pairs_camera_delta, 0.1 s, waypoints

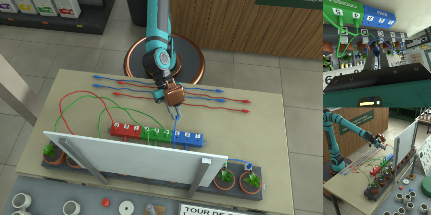R 58 31 963, 35 92 19, 91 -38 18, 15. Camera 1023, -2 -48 -87

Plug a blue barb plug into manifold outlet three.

position x=+1 y=+52 z=+36 rotation rx=-5.4 ry=+3.3 rz=+1.2 grip=-15
